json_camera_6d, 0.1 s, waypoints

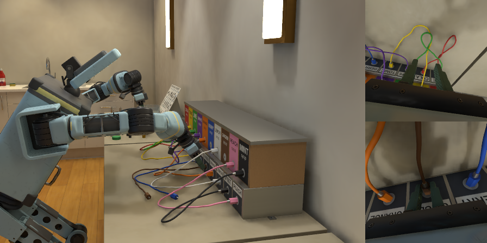R 86 201 1658, 51 82 27, -22 -18 96, 19. L -205 -34 1945, 26 94 23, -21 -18 96, 38. Base. Camera 557, -1 -98 -19
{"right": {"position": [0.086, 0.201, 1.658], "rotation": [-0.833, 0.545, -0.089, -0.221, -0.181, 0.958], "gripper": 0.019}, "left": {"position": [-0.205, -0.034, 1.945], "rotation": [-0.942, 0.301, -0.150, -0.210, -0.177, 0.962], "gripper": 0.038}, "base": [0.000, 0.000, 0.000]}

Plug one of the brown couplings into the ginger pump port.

{"right": {"position": [0.083, 0.200, 1.657], "rotation": [-0.838, 0.538, -0.092, -0.221, -0.180, 0.958], "gripper": 0.038}, "left": {"position": [-0.206, -0.034, 1.945], "rotation": [-0.938, 0.311, -0.152, -0.213, -0.172, 0.962], "gripper": 0.038}, "base": [0.000, 0.000, -0.001]}
